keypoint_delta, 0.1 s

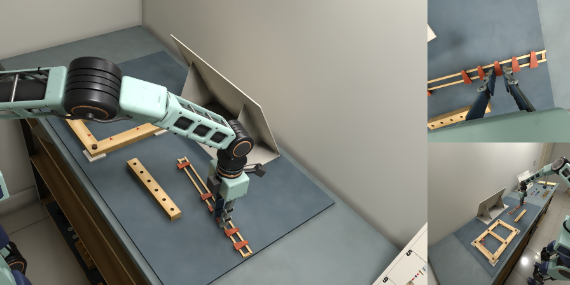R 116 937 724, 0 100 0, 49 0 -87, 20. Base. Camera 974, 7 68 73, 99 -10 0

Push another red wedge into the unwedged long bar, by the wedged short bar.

R498481501502500496498500504
